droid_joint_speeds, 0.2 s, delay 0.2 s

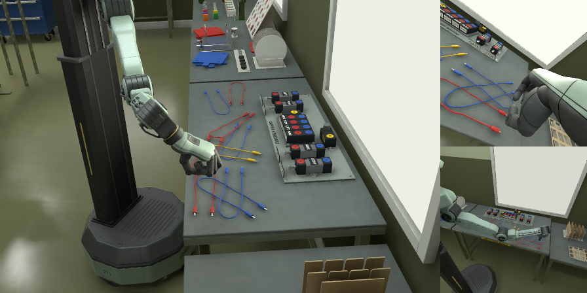R joints 47 55 52 36 -93 -63, 657 -435 130, 0 3 -100, 92 39 1, 3, tips 23 41 127, 24 72 129, 8 52 87, -13 48 78. Torso joints 601. Base. Camera 1222 -1426 906, -39 77 -51, 90 43 -4

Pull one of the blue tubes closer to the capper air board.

[-0.15, -0.33, 0.49, -0.59, 0.45, 1.33, 0.94, 0.000, 0.000, 0.000, 0.000, 0.000, 0.000, 0.000, 0.000, 0.000, 0.000, 0.000, 0.000, 0.000, 0.000, 0.000, 0.00]
